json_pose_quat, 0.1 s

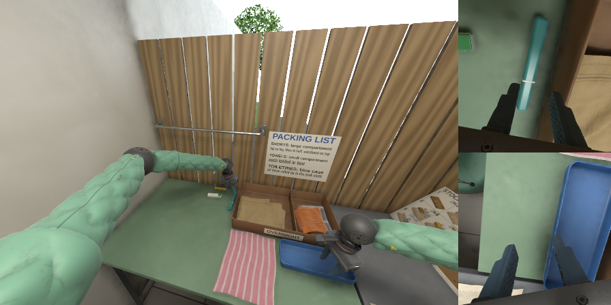R 546 -255 195, -1 12 -99, 92 39 4, 42. L 944 209 104, -1 -17 -99, -3 -99 17, 36. Base. Camera 155 21 820, 86 22 -46, 25 -97 0
{"right": {"position": [0.546, -0.255, 0.195], "rotation": [0.038, -0.551, -0.832, -0.049], "gripper": 0.042}, "left": {"position": [0.944, 0.209, 0.104], "rotation": [0.085, 0.996, -0.016, -0.003], "gripper": 0.036}, "base": [0.000, 0.000, 0.000]}

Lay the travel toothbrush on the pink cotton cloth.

{"right": {"position": [0.535, -0.262, 0.192], "rotation": [0.052, -0.594, -0.801, -0.053]}, "left": {"position": [0.947, 0.210, 0.083], "rotation": [0.084, 0.996, -0.016, -0.002]}}
